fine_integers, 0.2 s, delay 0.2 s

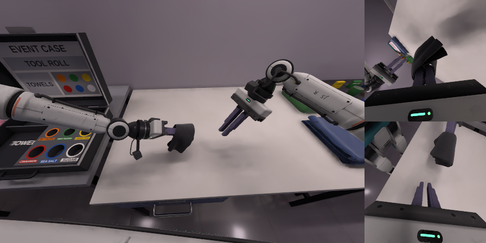R 467 -137 971, -20 43 -88, 91 42 0, 13. L 464 21 946, 37 -80 -48, 30 59 -75, 4. Base. Head 5 48. Camera 149 6 1367, 67 6 -74, 9 -100 0
46698,-13748,97108,-14543,-22795,-3686,1304,46395,2111,94624,1367,23493,-12285,395,0,0,0,863,8365

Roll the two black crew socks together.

46675,-13685,95877,-14907,-23352,-3208,1304,46748,2238,93740,4732,22476,-10698,46,-4,0,1,866,8360
